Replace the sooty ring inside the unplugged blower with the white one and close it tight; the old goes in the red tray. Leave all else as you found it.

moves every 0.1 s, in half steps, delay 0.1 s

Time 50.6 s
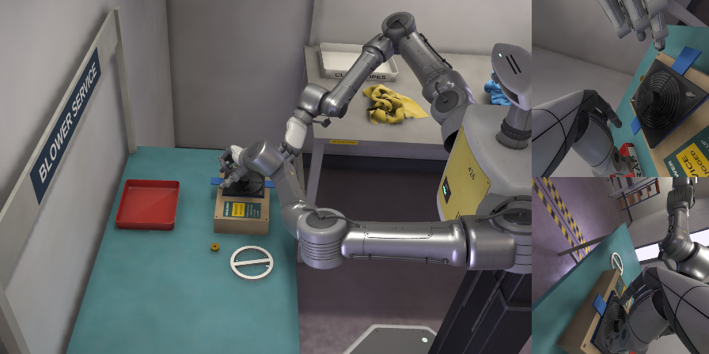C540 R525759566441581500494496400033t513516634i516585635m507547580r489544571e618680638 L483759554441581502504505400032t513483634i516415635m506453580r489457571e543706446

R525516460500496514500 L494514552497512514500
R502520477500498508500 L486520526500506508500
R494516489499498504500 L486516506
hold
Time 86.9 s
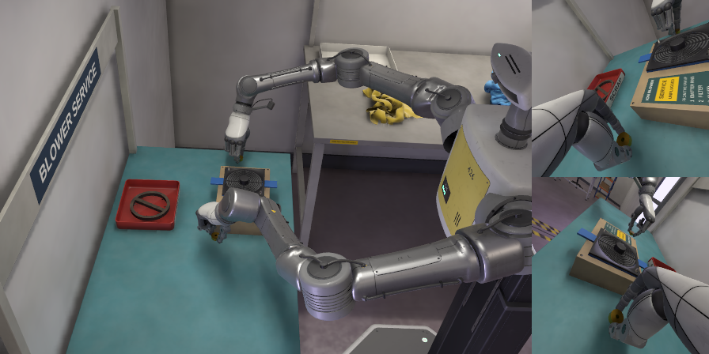C540 R493776600500600500467500406010t515531634i517567635m507548573r489544564e582699621 L480770506500600500573500431009t515469634i517433635m507453573r489457565e541705411

R501438493500504500500t501515496m500500497r500501497 L526448531500478500500t501484495m500500497r500499497
R498446484t501515496m500500497 L541472550500478500500t501484495m500500497
R494460472500502500500t501515496m500500497r500501498e491480495 L552490564499478499500t501484495m500500497r500499498
R491472461500504500500t501515496m500501498 L558496572499476499500t501484496m500499498
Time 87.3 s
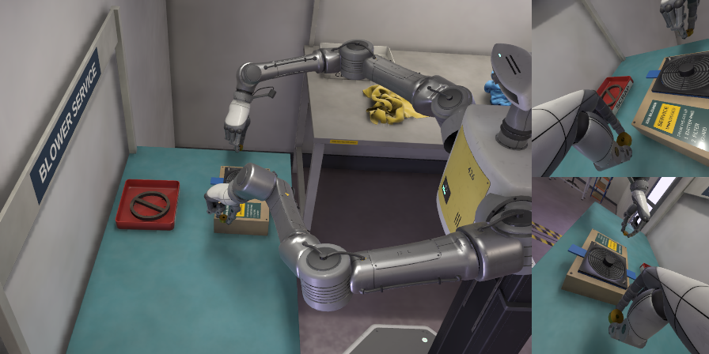C540 R492764597500600500465500406010t515531634i517567635m507548569r489545561e583693623 L487763516500600500583500445009t515469634i517433635m507453569r489455561e540704418

R488484447500504500500t501515496r500502499 L561498578500476500500t501484496m500499498r500498499
R486492437500504500500t501515496 L561498578501476501500t501484496m500499499e503512583
R485496435t501515496 L561498575499476501500t501484495
R486498437499504501500t501515496 L561498572499476501500t501484495
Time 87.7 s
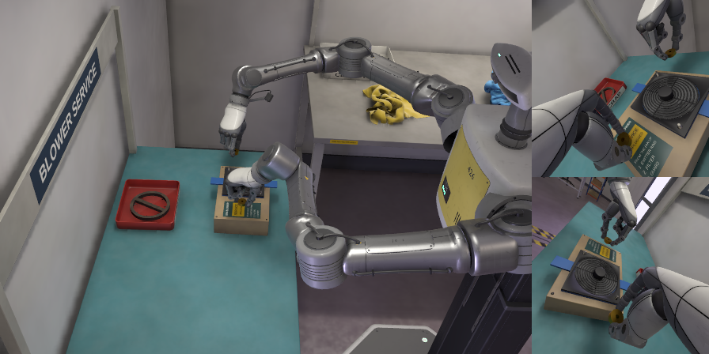C540 R489763585501600500462500408010t515531634i517567635m507549568r489547560e580693621 L500763534500600500592500462010t515469634i517433635m507452568r489454560e541707435

R488498447t501515496 L557498568500478500500t501484495
R489498456t501515496 L546498558500482500500t501484496
R495502470500502500500t501515496 L533504540500488500500t501484496
R498506482t501515496 L520508522500492500500t501484496
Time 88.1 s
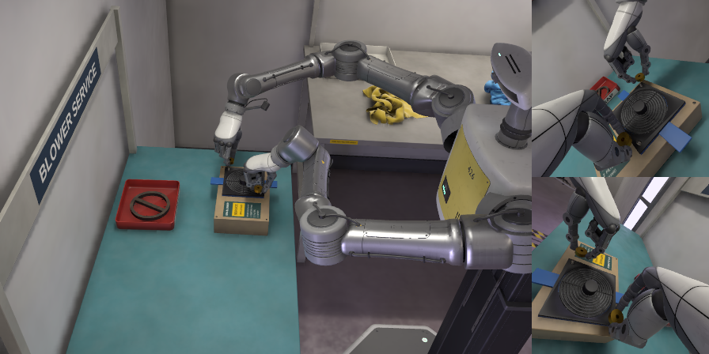C540 R486763576500600500460500408010t515531634i517567635m507549568r489547560e577694618 L510763547500600500597500475010t515469634i517433635m507452568r489453560e545710450

Rt501515496e487500490 L511506508t501484495
Rt501515496 Lt501484495
Rt501515496 Lt501484495i502515496
R504498498501500501500t501515496 Lt501484496
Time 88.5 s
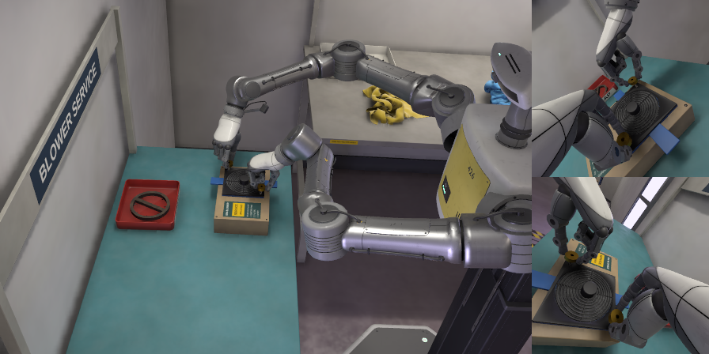C540 R486764575500600500460500408010t515531634i517567635m507549568r489547560e576693618 L511764548500600500597500476010t515468634i516432635m507452568r489453560e546710452

Rt501515496 Lt501485495
Rt501515496 Lt501485496i503516495
Rt501515496 Lt501485496
Rt501515496 Lt501486496
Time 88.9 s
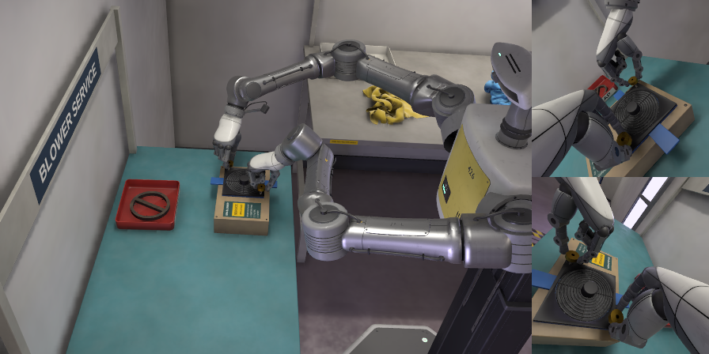C540 R486764575500600500460500408010t515531634i517567635m507549568r489547560e576693618 L511764548500600500597500476010t516468634i517432636m507452568r489453560e546710452

Rt502515496 Lt501485496
L500498497t501485496
Lt501485496
Lt501485496
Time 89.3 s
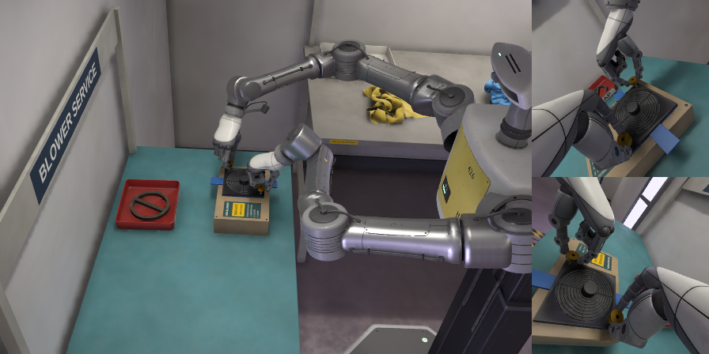C540 R486764575500600500460500408010t515531634i517567635m507549568r489547560e576693618 L511765548500600500597500476010t516468634i517432636m507452568r489453560e546710452

Lt501485496
Lt501485496
R501498496 Lt501485496
R501502496 L503500497t501485496
R500504497 L501502496t501485496
R500504497 L501502496t501485496
R503502497 L503504497t501485496
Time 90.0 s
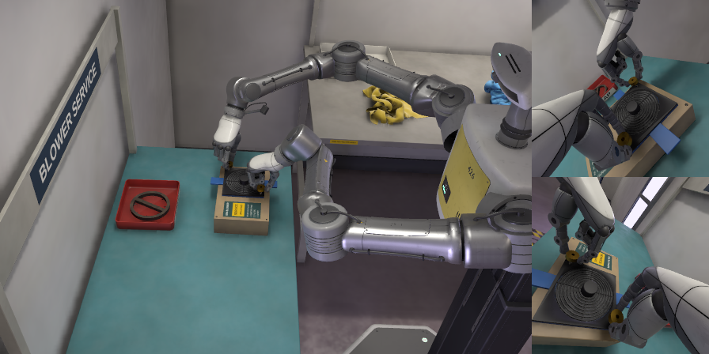C540 R485765575500600500460500408010t515531634i517567635m507549568r489547560e576694617 L511765548500600500597500476010t516468634i517432636m507452568r489453560e546711452

R503504497 L503504497501500501500t501485496
R503504497 L501504499t501485496
R503504497 L501504499t501485496
R503502497500506500500 L503502497500506500500t501485496
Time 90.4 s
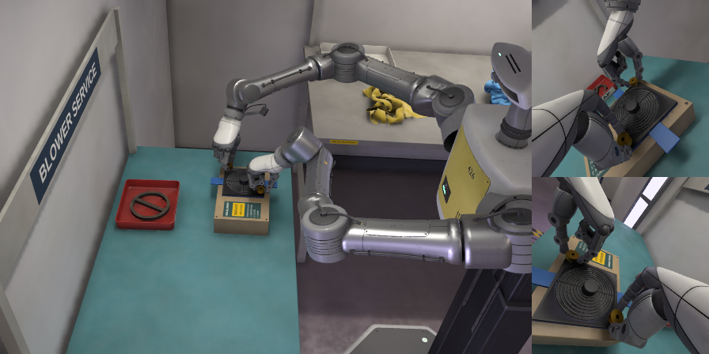C540 R485767575500600500460500408010t515531634i517567635m507549568r489547560e576695617 L511767548500600500597500476010t515468634i517432636m507452568r489453560e546712452

R503498497500520500500 L503498497500520500500t501485496e493490487
R503498497500532500500 L503498497500532500500t502485496
R501498499500538500500 L503498497500538500500t502485496
R501498499500546500500 L501498499500546500500t502485496
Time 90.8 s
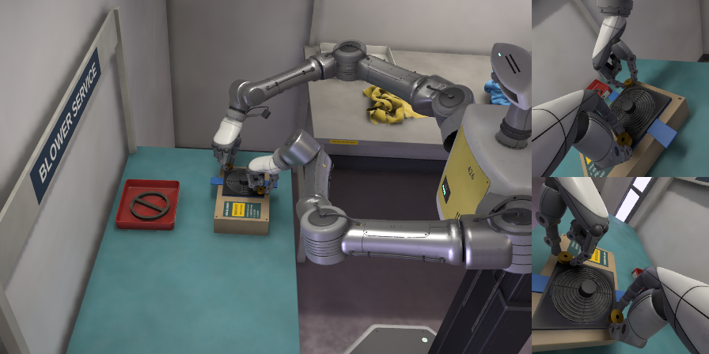C540 R485767575501600500444500417010t515531634i517567635m507549568r489547560e579693620 L511767548500600500592500460010t515468634i517432636m507452568r489453560e544710447

R501498499501556501500 L501498499501556499500t502485496
R503498500501560501500 L503496497501560499500t502485496e488476469
R501498499499560501500 L501498499501560499500t502485496
R503498497499564501500 L501498499501564499500t502485496
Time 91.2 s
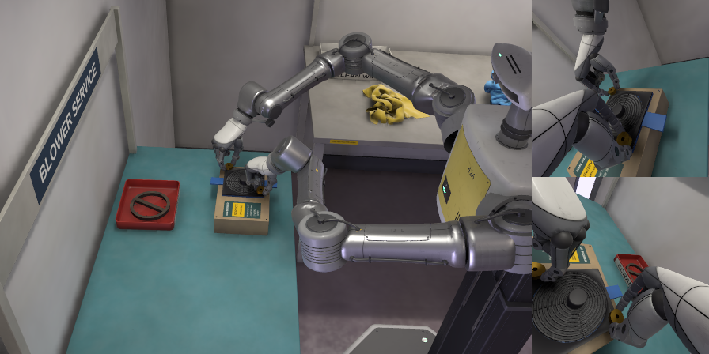C540 R485767575501600501416501446011t515531634i518567635m507549568r489547560e583690623 L511767548500600499567500426010t516468634i517432636m507452568r489453560e542705441

R504498498500570503500i501487496 L503498497500570500500t502485496
R501498499500558503500 L503496500501556501500t502485496
R501498499500530500500 L501496499503526500500
R501498499500508500500 L503496497501506499500e499490507
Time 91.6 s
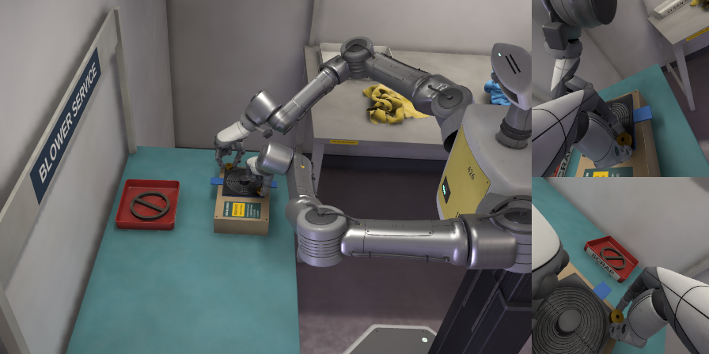C540 R485767575500600500401500487011t515531634i517567635m507549568r489547560e585695624 L511767548499600500530500405010t515469634i517433636m507452568r489453560e540700440

Lt502484495i502515495
hold
hold
R504498496500498500500t501508498i501493498 L503498497500498500500t501492498i501508498
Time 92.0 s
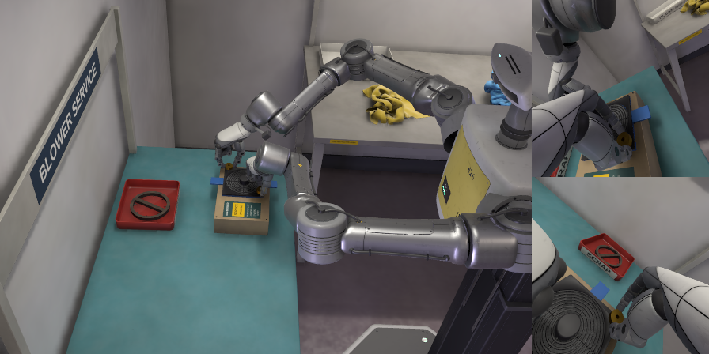C540 R485767575500600500401500488011t515531634i517567635m507549568r489547560e585695624 L511767548500600500530500404010t515468634i517432636m507452568r489453560e540699440

R507498496500494500500t500501500i500500501 L504498496500496500500t500501500i500501500
R506498497500494500500t500499500i500501500 L504498496500494500500i500499500
R506498497500494500500 L501498496500494500500t500501500
R510496498t500498500i500499499 L491496486t500501500i500500499
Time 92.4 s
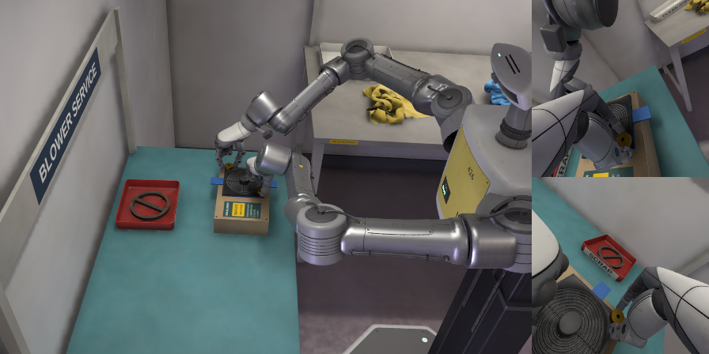C540 R486767575500600500401500484013t515530634i516570636m507549568r489547560e585695624 L511767548500600500533500406013t515470634i517430636m507452568r489453560e540699439

R514494500i500500499 L480496475t500501500i500500499
R516496510501496499500t499496500i500501499 L484496462500496500500t499505500i500496500m500500501
R514496517500492500500t500497500i501498499 L498496456500490500500t499503500i500495500m500501506r500502505
R515496520501490501500 L518498464500488500500i500496500m500502508r500501506
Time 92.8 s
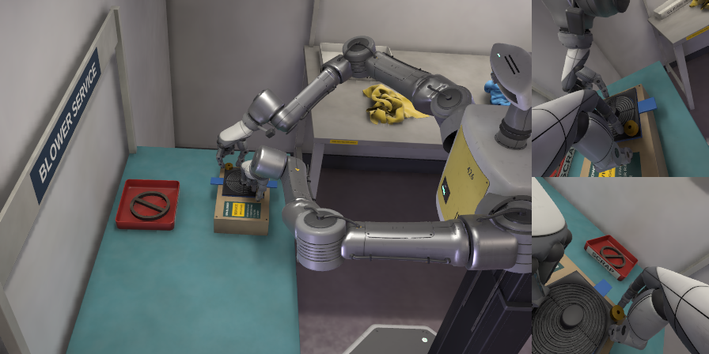C540 R488767577500600500402500480020t515527634i516578636m507549568r489547560e588693626 L507767541500600500537500407018t515473634i517426636m507452570r489454562e539699433

R517496519500490500500i501493499 L529498478500490500500m500502508r500501506
R522498518500490500500i501490498 L520498500500490500500m500500506r500501506
R523498511500488500500i502488498 L503498514500488500500m500500502
R526498502500488500500i503487498 L502498521500488500500m500500502r500501503
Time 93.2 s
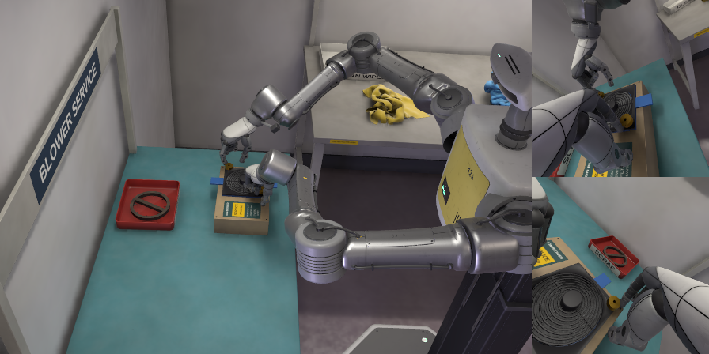C540 R491767581500600500404500472019t515526634i516575635m507549568r489547560e591690628 L510767540500600500545500411016t515473634i517428635m507454578r489456570e540702431

R525498494500488500500m500500501 L503498523500490500500i499497501m500499502
R522498488500488500500i501495499r500499501 L510498524500490500500i499496501
R519498483500488500500i500501500m500499503r500499503 L517496522500490500500i500497501
R512498481500488500500i499506501m500499505r500499505 L522496518501490501500
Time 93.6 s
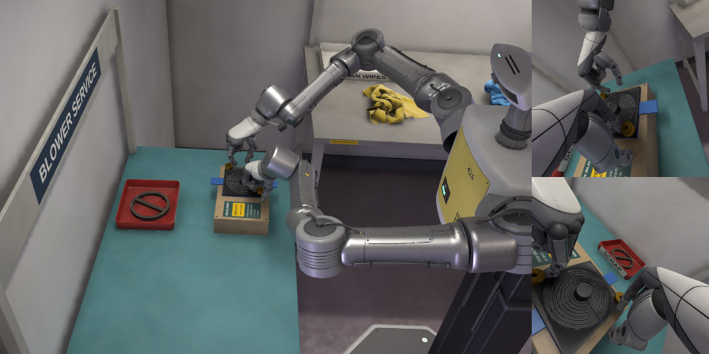C540 R495767579500600500407500464015t515526634i517568634m507548569r489546561e593689629 L511767544500600500553500415020t515474634i515422636m507453580r489456571e540703436

R504498479500488500500i499506501m500500505r500499506 L523498514501490501500i501503500
R497496477501488499500m500500505r500499506 L526500508500490500500i501505499
R490496479501488499500i499504501m499501504r500498505 L527500501499490499500i502506499e503504508
R484498485500488500500i499505501m499500502 L524500495500490500500i501507499e502502504
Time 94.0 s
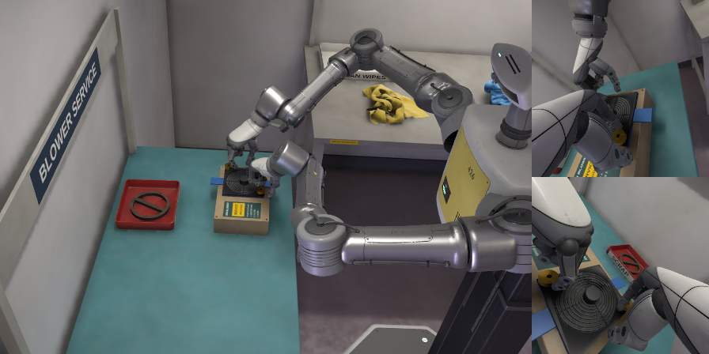C540 R495767575500600500410500456016t515526634i517570634m507548576r489544569e591689628 L515767547500600500559500420021t515473634i516420636m507453580r489456571e541705438

R481498490500490500500i499507502m500500502 L522500491500490500500i501509499
R480498498500490500500i498509502 L518500484500488500500i501510498
R479498505500490500500i498509501m500500502e477490486 L512498479500488500500
R478498512500490500500i498508501m500499501 L507498476500488500500i500506498
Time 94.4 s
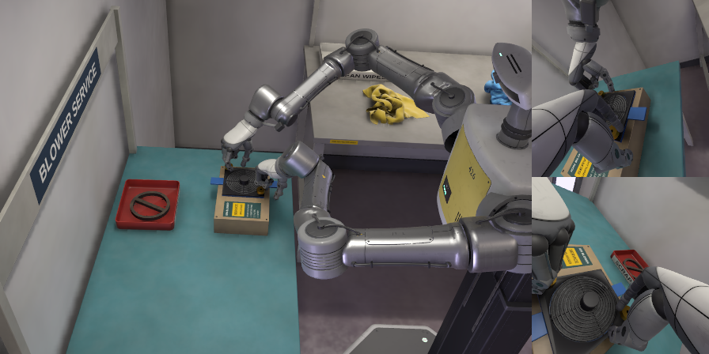C540 R491767574501600500415500448018t515526634i517574636m507548578r489543570e586687625 L519767544500600501566501425017t515473634i518428635m507453580r489456571e541707436

R481498517501490501500 L500500477500488500500
R488498521501490501500 L495500482499490499500i499497501
R495496520500490500500i499499500 L491498483499490499500i499496501
R500494520500490500500i500497499 L486496489500488500500i499495502
